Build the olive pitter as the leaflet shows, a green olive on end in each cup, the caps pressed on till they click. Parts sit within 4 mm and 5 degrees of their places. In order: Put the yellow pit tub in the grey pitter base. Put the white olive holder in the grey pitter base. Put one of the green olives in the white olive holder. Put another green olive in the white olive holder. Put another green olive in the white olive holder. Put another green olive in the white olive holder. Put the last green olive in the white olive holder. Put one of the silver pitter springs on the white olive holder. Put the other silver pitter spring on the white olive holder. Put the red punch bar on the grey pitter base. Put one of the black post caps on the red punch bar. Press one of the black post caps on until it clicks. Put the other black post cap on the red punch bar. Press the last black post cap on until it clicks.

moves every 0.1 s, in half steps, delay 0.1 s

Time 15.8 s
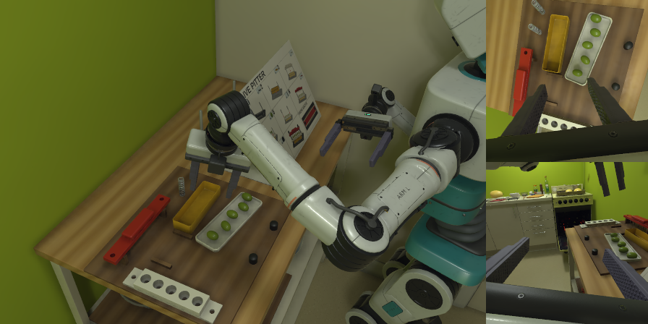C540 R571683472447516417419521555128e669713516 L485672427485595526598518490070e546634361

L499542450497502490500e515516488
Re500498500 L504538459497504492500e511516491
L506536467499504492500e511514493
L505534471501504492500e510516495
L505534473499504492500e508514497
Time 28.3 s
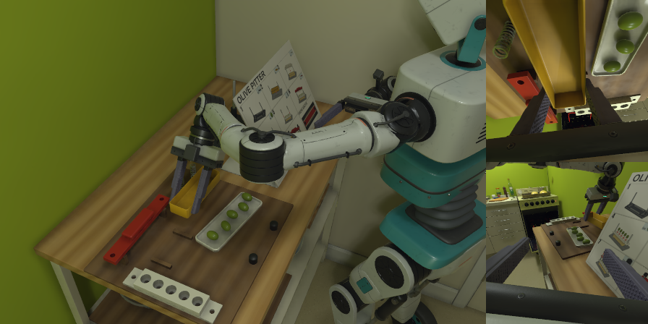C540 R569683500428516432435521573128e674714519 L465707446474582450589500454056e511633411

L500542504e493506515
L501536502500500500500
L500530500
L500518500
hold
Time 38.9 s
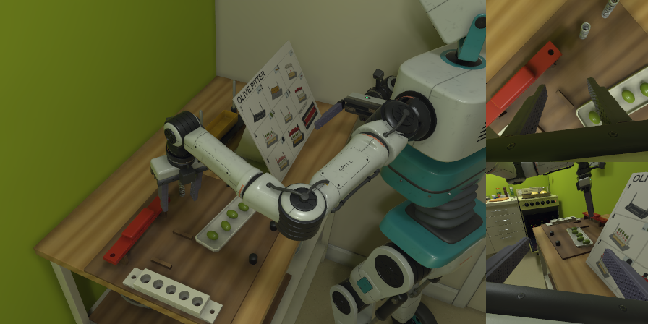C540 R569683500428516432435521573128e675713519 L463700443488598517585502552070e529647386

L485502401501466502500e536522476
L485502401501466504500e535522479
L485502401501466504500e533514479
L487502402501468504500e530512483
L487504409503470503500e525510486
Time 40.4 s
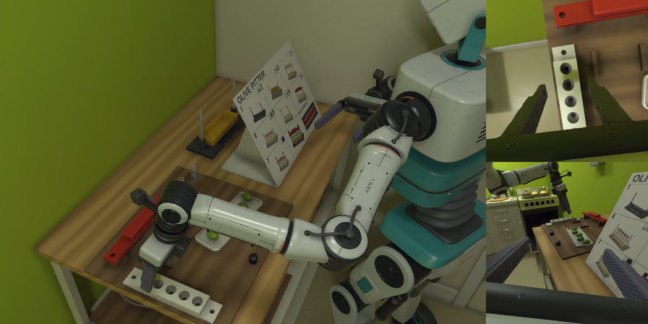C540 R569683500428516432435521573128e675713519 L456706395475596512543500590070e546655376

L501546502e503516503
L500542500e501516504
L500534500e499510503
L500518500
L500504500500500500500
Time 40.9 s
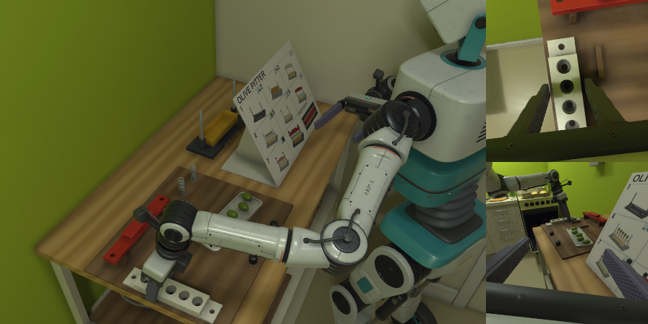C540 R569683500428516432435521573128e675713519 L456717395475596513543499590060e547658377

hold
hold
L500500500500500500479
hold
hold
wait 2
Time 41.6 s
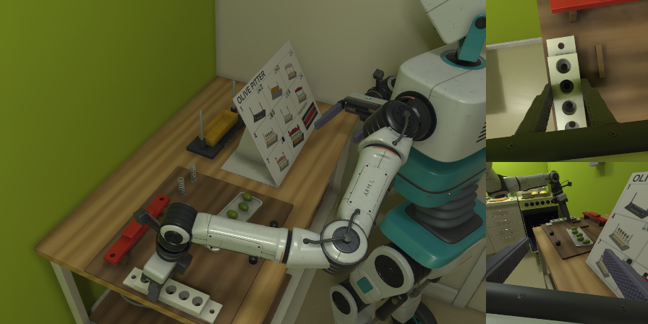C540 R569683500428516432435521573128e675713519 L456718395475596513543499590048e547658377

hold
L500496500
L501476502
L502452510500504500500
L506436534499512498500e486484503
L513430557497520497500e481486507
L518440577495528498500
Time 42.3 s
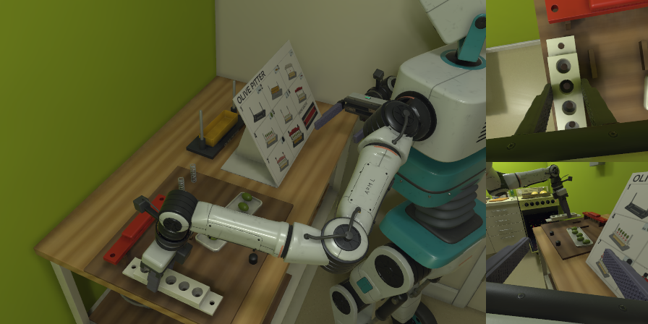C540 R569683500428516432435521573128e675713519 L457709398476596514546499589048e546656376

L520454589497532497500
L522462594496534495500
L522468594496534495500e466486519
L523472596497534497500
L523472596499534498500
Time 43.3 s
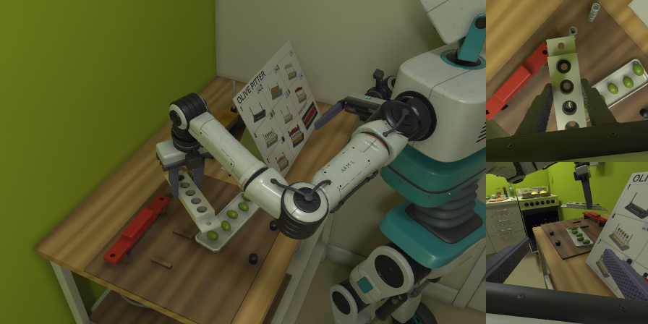C540 R569683500428516432435521573128e675713519 L469689449491598518590500544048e527644388

L523470596502534499500
L522472594502536499500
L522472594502534499500
L523470596502534499500
L523470596504534499500
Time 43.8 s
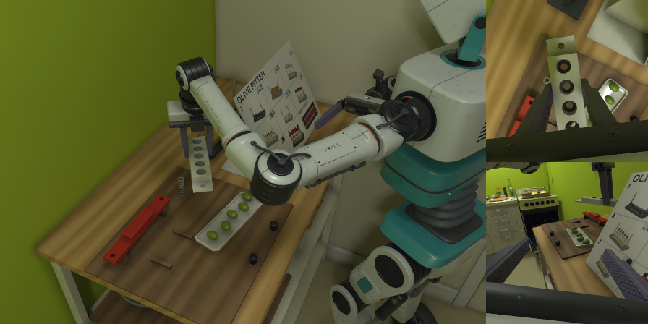C540 R569683500428516432435521573128e675713519 L475681476499598520599499512048e516636402

L523472596504534499500e473466565
L522472594504534500500e476462569
L520468595504534500500
L523470596506534500500
L524472598506534500500
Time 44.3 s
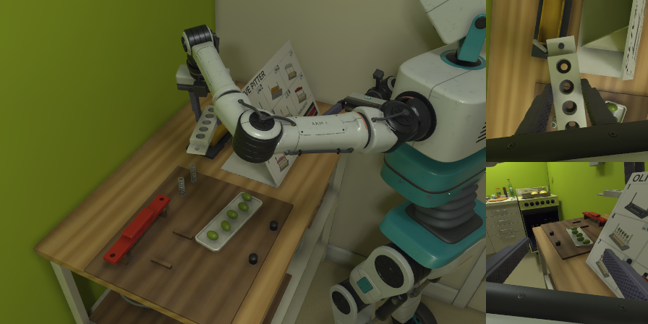C540 R569683500428516432435521573128e675713519 L481673502507597522598498479048e508626422

L525476595507532502500
L531488600505526502500
L537504599504518500500
L537518589503510501500e504488569
L535526572
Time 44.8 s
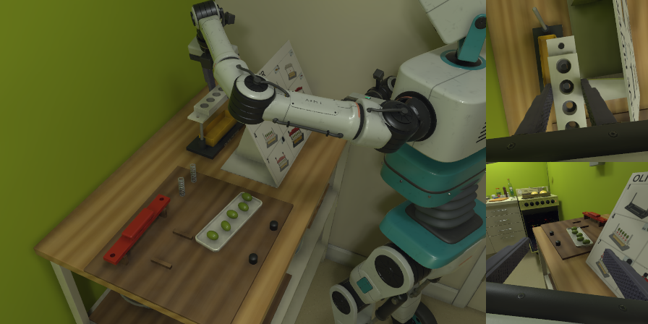C540 R569683500428516432435521573128e675713519 L489669530513596524588500453048e506620445

L526528548
L514528527
L506518511
hold
hold
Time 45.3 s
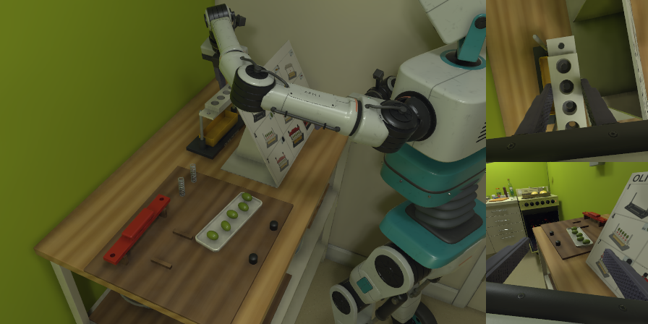C540 R569683500428516432435521573128e675713519 L495676542513596525588500452048e507621454

L500498500
L499498503
L488498519
L478500538
L473502548
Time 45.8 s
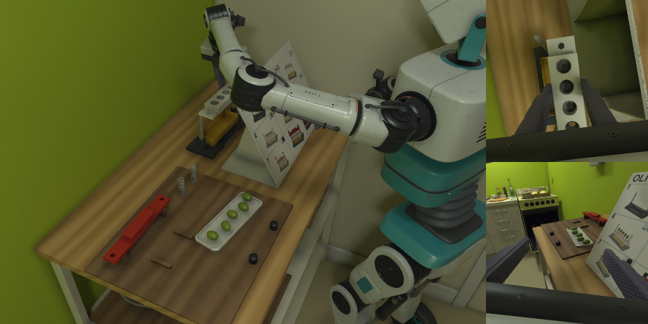C540 R569683500428516432435521573128e675713519 L494676544513596525588500452048e507621456

L473502548
L479504536
L489508521
L493514509
L497518503
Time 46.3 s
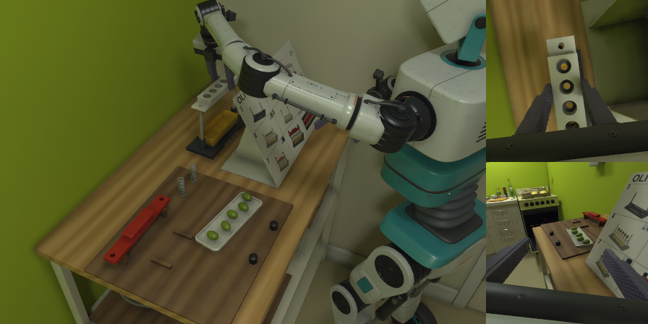C540 R569683500428516432435521573128e675713519 L489678554513596524588500452048e511622470

L500522500
L499520498
L499512498
hold
hold
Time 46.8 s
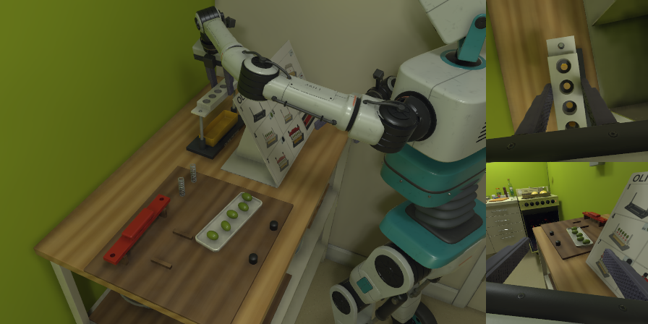C540 R569683500428516432435521573128e675713519 L488683555513596525588500452048e511624470

hold
L500522500
L500546500
L500562500
L500568500
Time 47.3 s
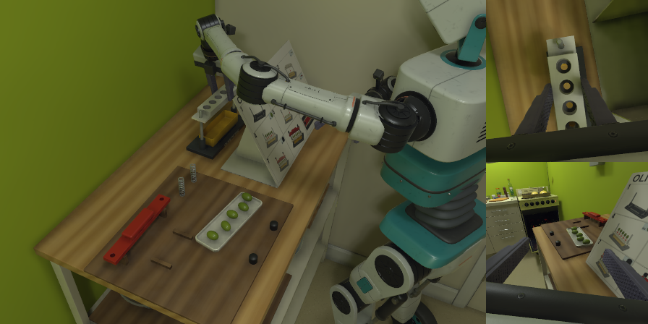C540 R569683500428516432435521573128e675713519 L488689555513596525588500452048e510626470

L500568500
L500562500
L500548500
L500534500
L500516500
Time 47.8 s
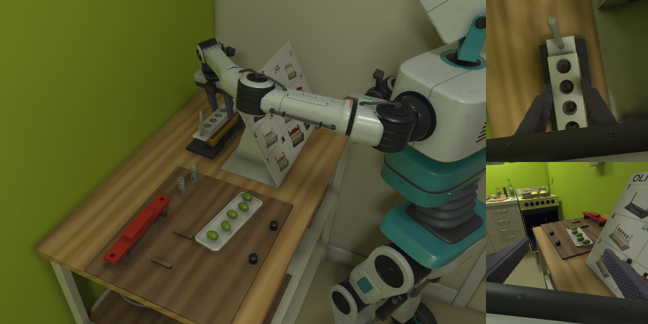C540 R569683500428516432435521573128e675713519 L488706555513596525588500452048e510634470

L500504500
hold
hold
L500502500500500500510
L500502500500500500508
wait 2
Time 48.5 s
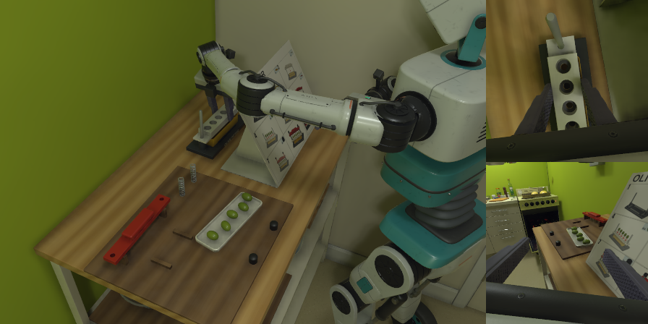C540 R569683500428516432435521573128e675713519 L488707555513596525588500452057e510635470

L500486500
L500462500
L500434500
L500410500e503454503
L499400485497496497500
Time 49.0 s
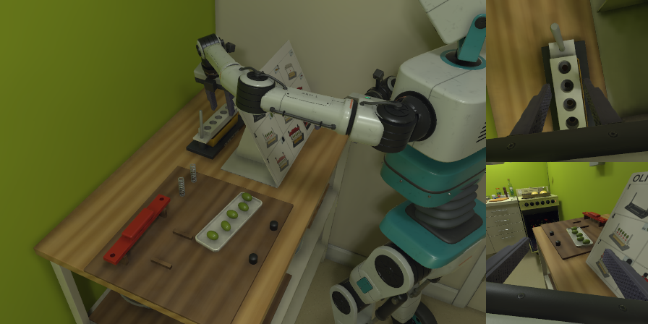C540 R569683500428516432435521573128e675713519 L488699555513596525588500452056e510632469

L498400465492490495500
L495418442487484494500
L495440423482478492500
L492466409478472491500
L492484403476470492500
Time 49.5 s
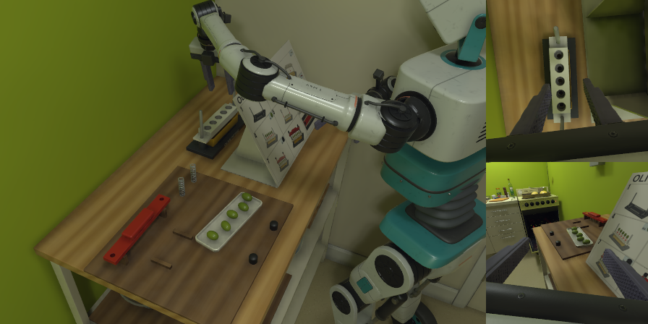C540 R569683500428516432435521573128e675713519 L487676543515597518593493463056e509620464

L491496401476470492500
L490502399476470494500
L490508399475470496500
L493512400475472496500
L493516402475472496500e497502452
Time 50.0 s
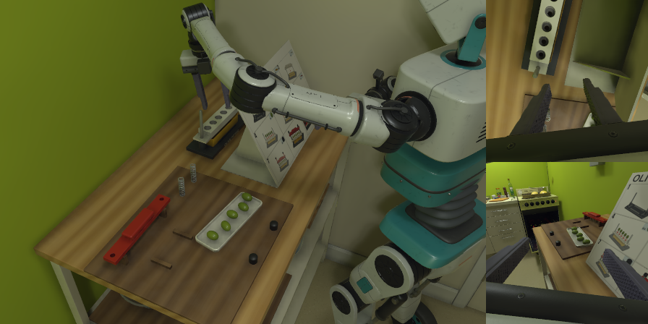C540 R569683500428516432435521573128e675713519 L485674515518598501598482495056e507619449

L492522403474470499500e498502456
L492528403474470499500
L490536405477472500500
L491540407477474502500
L492544409475474503500
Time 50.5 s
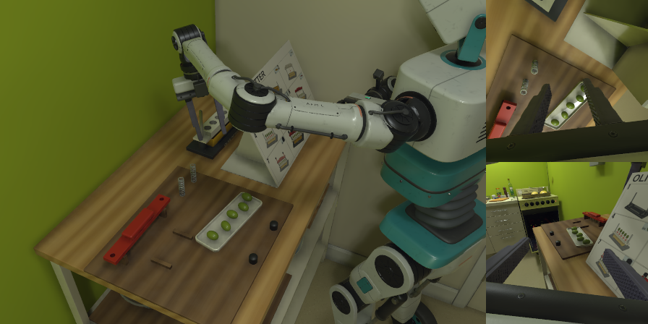C540 R569683500428516432435521573128e675713519 L482681488521596484595484527056e506622435

L493548411476474505500
L494548410476476505500
L504548407480478503500
L518548406484482504500
L531544412489490504500
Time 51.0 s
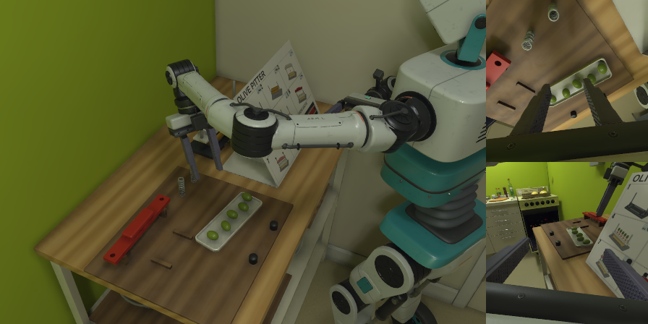C540 R569683500428516432435521573128e675713519 L481694463523592469586496551056e508629422

L538536424
L535532444
L523532466
L513524482
L504510494
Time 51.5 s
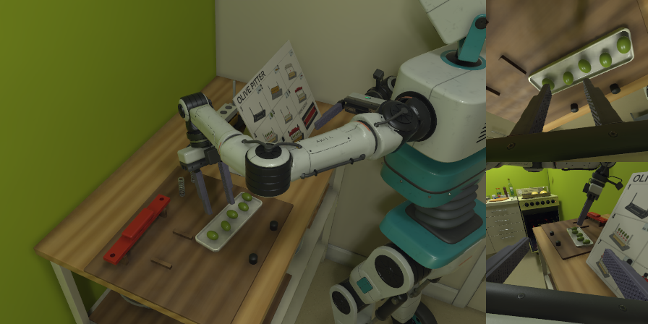C540 R569683500428516432435521573128e675713519 L490705444523591465584500555056e514636405

hold
hold
L500500500500498500473
hold
hold
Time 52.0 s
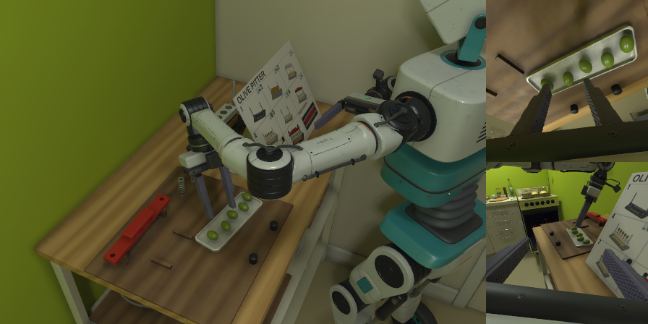C540 R569683500428516432435521573128e675713519 L490706444523591465583500555056e515637404

hold
hold
hold
L500502500
L500516500
L501532497
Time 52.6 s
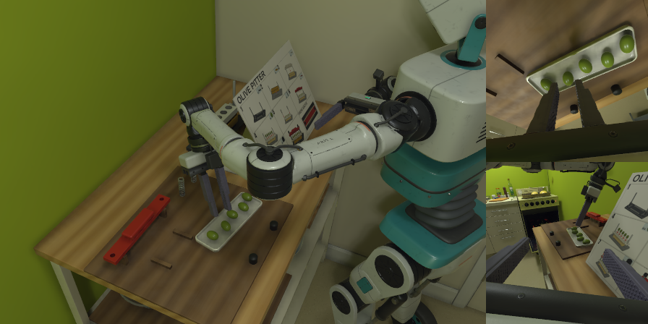C540 R569683500428516432435521573128e675713519 L490706444523591465583500556029e515637404

L501540497
L501542497
L500538500
L498530501
L500516500
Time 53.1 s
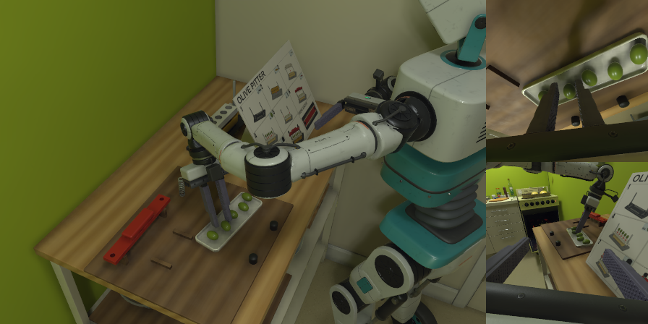C540 R569683500428516432435521573128e675713519 L490716443524591465583500555029e514637405

L500508500
hold
hold
L499502503
L497498503
hold
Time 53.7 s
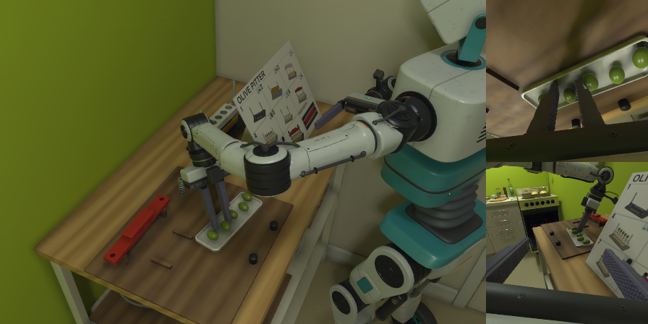C540 R569683500428516432435521573128e675713519 L490717443524591465583500555029e514637406

L501498502
hold
hold
L500498500500500500497
L500500500500500500496
L500500500
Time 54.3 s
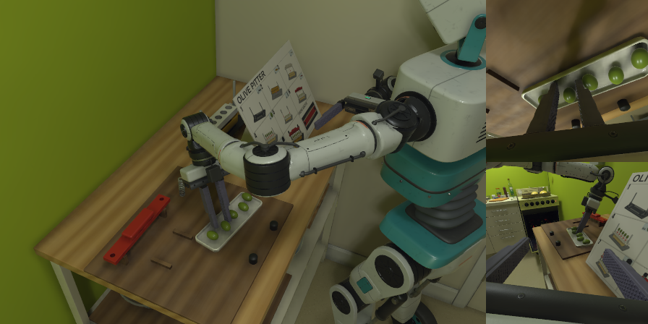C540 R569683500428516432435521573128e675713519 L490717444523591465583500555029e514637406

L500500500500500500497
hold
L500500500500500500497
hold
hold
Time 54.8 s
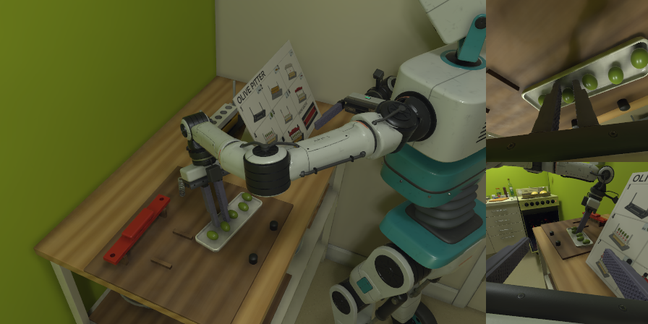C540 R569683500428516432435521573128e675713519 L490717444523591465583500555020e514637406

L500500500500500500497
hold
L500498500500500500497
L502482499502502499500
L502462506505502496497
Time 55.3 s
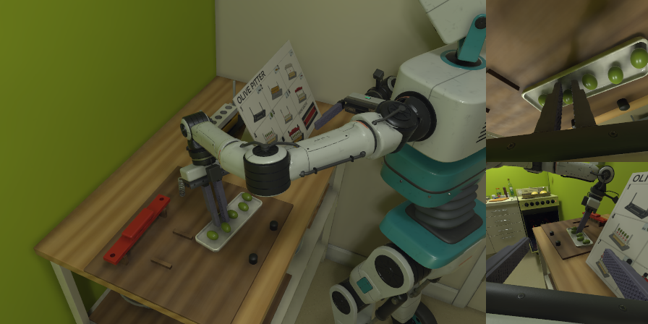C540 R569683500428516432435521573128e675713519 L490717444523591465583500555015e514637406

L499452530514508493500
L495452555525514486500
L495458572532516484500
L496466581537518484500
L495468583539520485500e490484525
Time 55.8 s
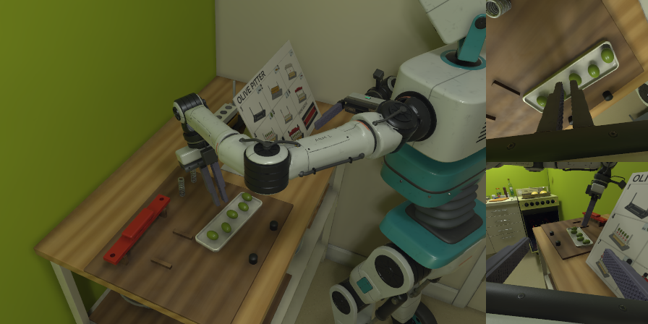C540 R569683500428516432435521573128e675713519 L490705455529593479587483546012e513636407

L493468584540518487500e492482524
L492466582541518489500e493484522
L494466581542518493500
L494464581543518495500
L492466582541518495500
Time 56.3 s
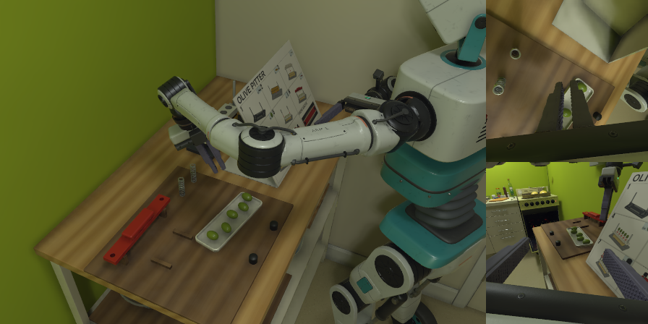C540 R569683500428516432435521573128e675713519 L488696478539592509590460518012e510632414

L492466582542516497500
L493464584544516498500
L492462582545516500500
L491462580544514503500
L492462582543512505500
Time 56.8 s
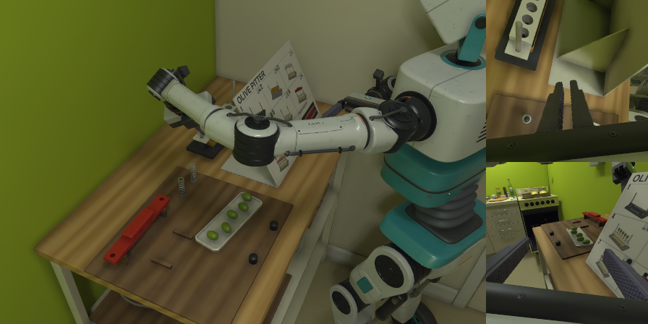C540 R569683500428516432435521573128e675713519 L486686501545581538589457485012e508631421

L491462580543512507500
L491462580546510509500
L489462581546508509500e493502526
L489466581545508511500
L489478579544506514500
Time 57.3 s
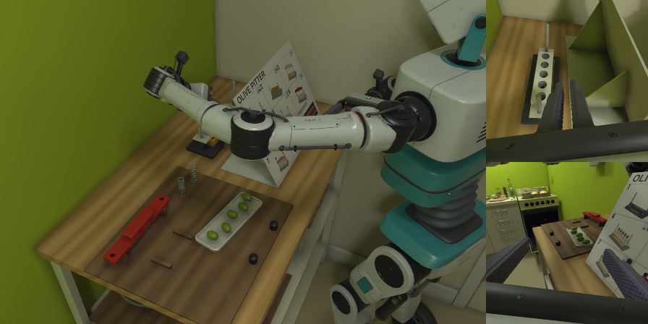C540 R569683500428516432435521573128e675713519 L483675523546562564588475460012e506631428

L492516569538504511500
L492550558531504510500
L493570539522502507500
L496574518512500504500
L500562504
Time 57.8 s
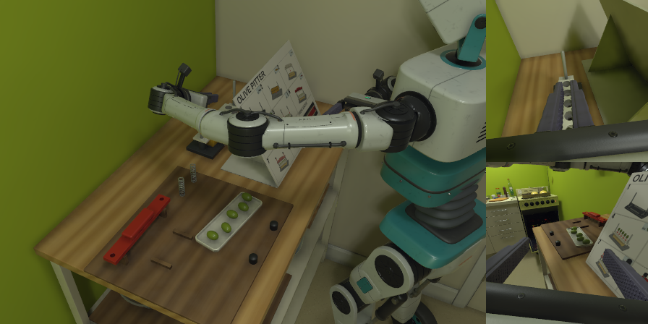C540 R569683500428516432435521573128e675713519 L481682541544543579587498451012e505639437

L501544502
L501524502
hold
hold
hold
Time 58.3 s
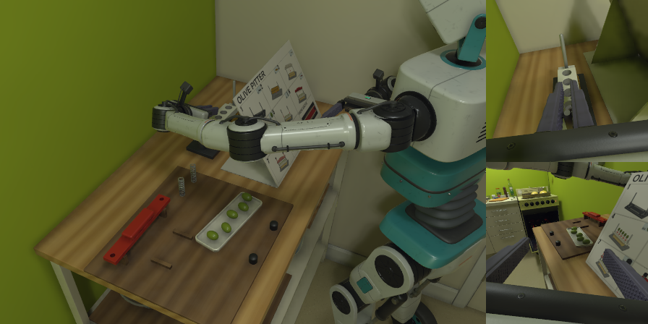C540 R569683500428516432435521573128e675713519 L481692542544542580588500452012e505644439

hold
L499500498500500500516
hold
L500500500
hold
L500496500
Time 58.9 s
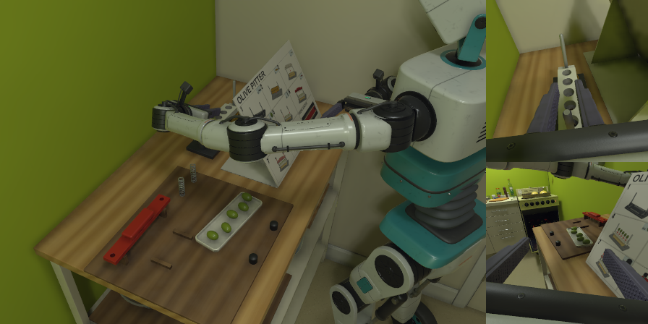C540 R569683500428516432435521573128e675713519 L481692541544542580588500452028e505644439

L500476500
L501452497
L504434488492498496500e498462477
L509428473482498492500
L515450454469496486500
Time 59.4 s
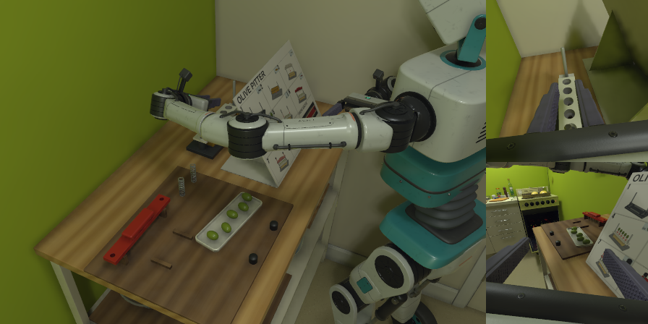C540 R569683500428516432435521573128e674713519 L482680539544544578588496453028e505639436

L517482438458492479500
L519506431454490479500
L521518430452488480500
L521524430451486482500
L519528431451484484500
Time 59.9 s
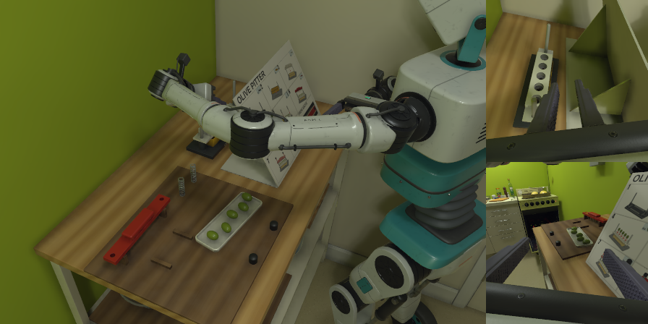C540 R569683500428516432435521573128e674714519 L487678522547565560588464470028e506632427

L519530431452484486500
L519530431453482488500
L518530429454480491500e504490482
L518530429453480494500
L518528429453478494500
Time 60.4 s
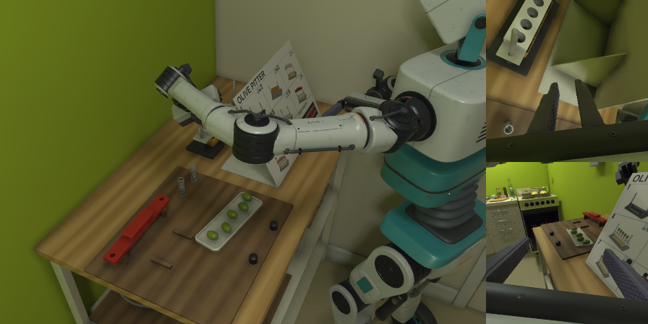C540 R569683500428516432435521573128e674713519 L492687502547581535585448506028e508630421

L518528429452478497500
L518528429453478500500
L517526430454476502500
L517526430455474504500
L517526430456474508500
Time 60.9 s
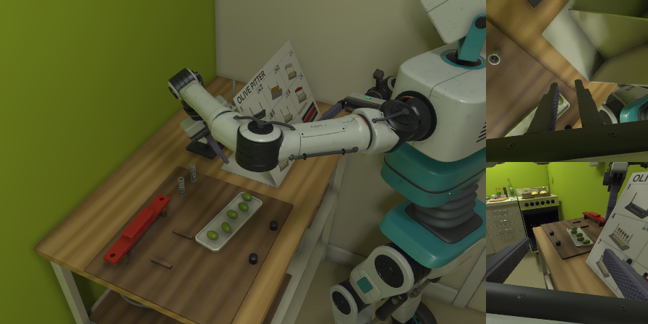C540 R569683500428516432435521573128e675713519 L497694483542590506579460547028e509630416

L517526430457476510500
L517526432457476512500
L514526441462478512500
L512526451469482509500
L508528465479488508500
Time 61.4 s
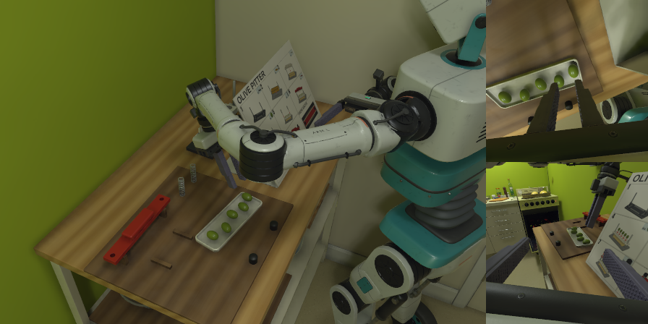C540 R569683500428516432435521573128e675713519 L501702465534592480568491573028e511633411

L504526477487492505500
L502516489
hold
hold
hold
L498516501
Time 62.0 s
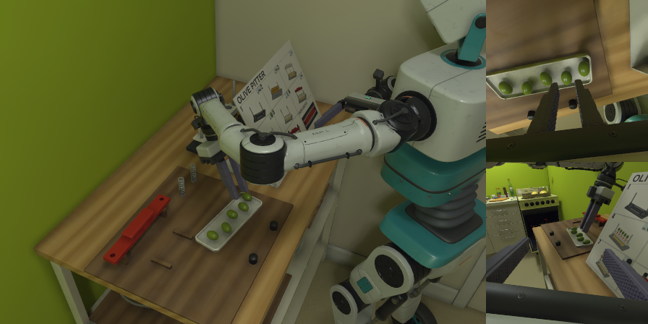C540 R569683500428516432435521573128e675713519 L502706460533591474564500577028e511634411

L498532501
L500540500
L501540502
L499536503
L498530501
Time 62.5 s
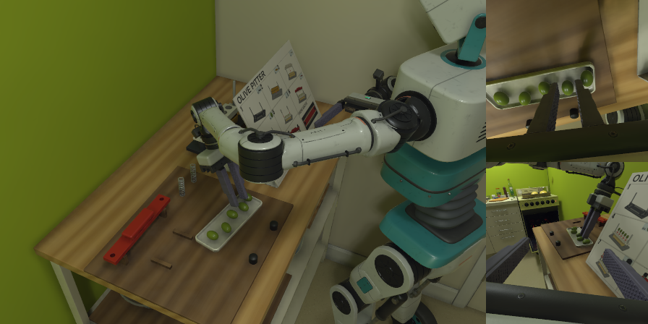C540 R569683500428516432435521573128e675713519 L502714460533591473564499577028e511634412

L500516500
hold
hold
hold
L501502497
L503498497
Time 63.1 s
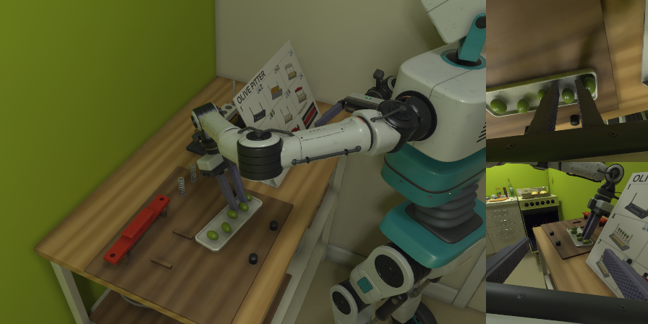C540 R569683500428516432435521573128e675713519 L502717460532591473564500577028e510634413

L503496497
hold
hold
hold
L499500503
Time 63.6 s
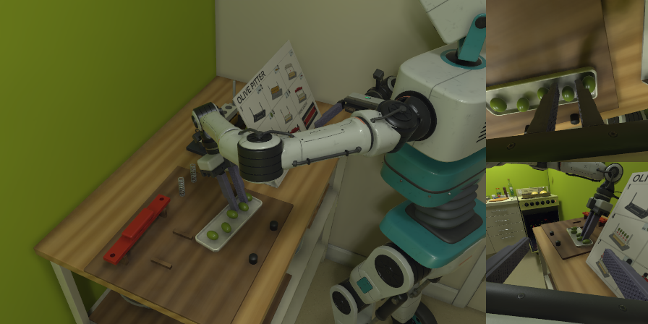C540 R569683500428516432435521573128e675713519 L502717460533591474564499577028e511635412

L497502503
hold
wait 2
L500500500500500500497
hold
hold
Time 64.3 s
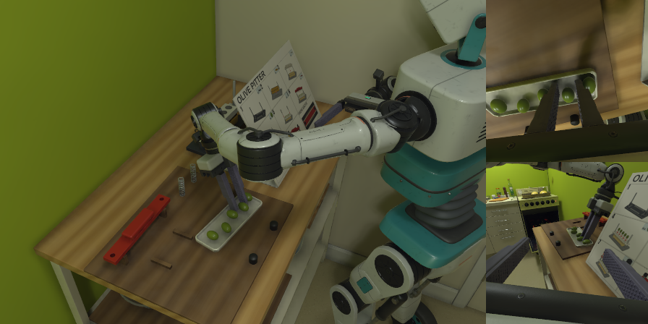C540 R569683500428516432435521573128e675713519 L502717460533591474564499577028e510635413

hold
L500500500500500500497
hold
L500500500500500500497
hold
hold
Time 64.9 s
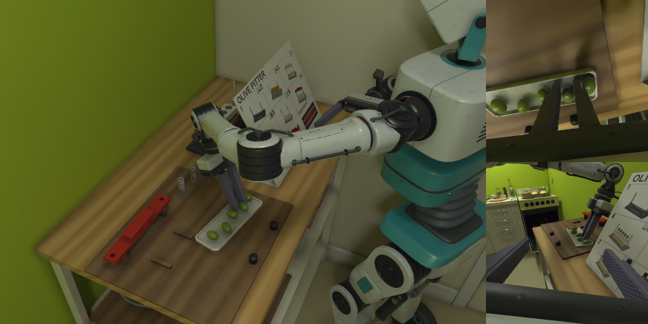C540 R569683500428516432435521573128e675713519 L502717460533591474564499577021e510635413

hold
L501476502
L501454508506502498500
L494448530519512493500
L488452554532520488500
L485456568539524485500
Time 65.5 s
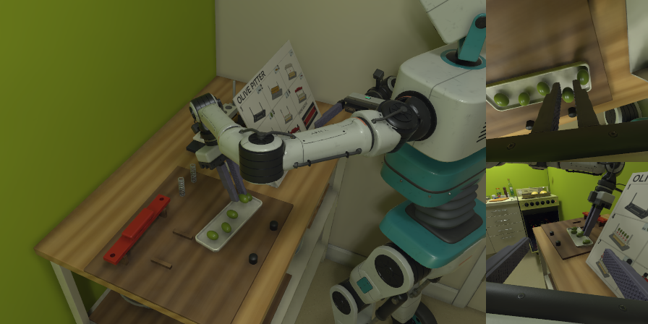C540 R569683500428516432435521573128e675713519 L501709463534592479567493574021e511634412

L484460572544526486500
L483464575545526490500
L483464575547526493500
L480464573547526495500
L482464573548526497500e494490519
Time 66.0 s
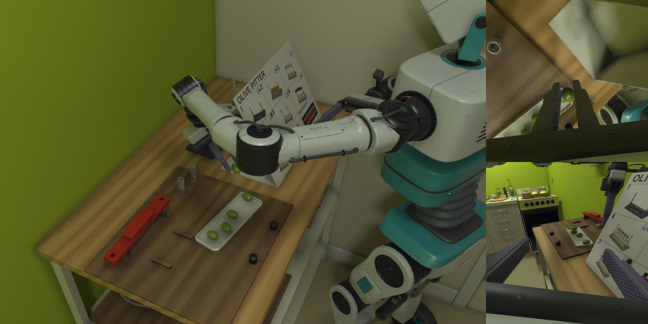C540 R569683500428516432435521573128e675713519 L497698483542590507579459546021e509632416

L482462573548524502500e497490514
L480460573548524503500
L480462573549524505500
L480462573550522507500
L482460571548520510500
